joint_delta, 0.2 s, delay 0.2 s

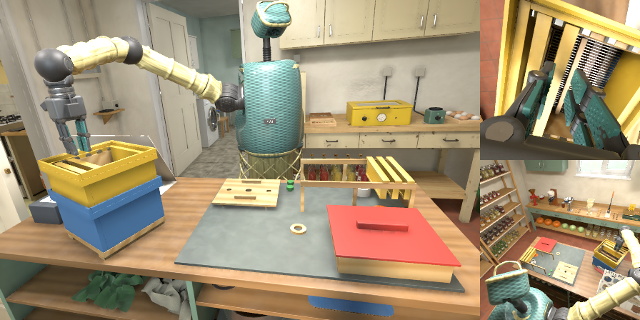R joints 140 48 27 74 -54 -80 -55, 805 -583 300, 0 0 -100, -87 49 0, 25. Torso joints 608. Base. Camera 1518 -21 497, -94 -10 -34, -8 99 -7

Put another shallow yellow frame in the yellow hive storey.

R530491533580496512486503 T501 B500500500
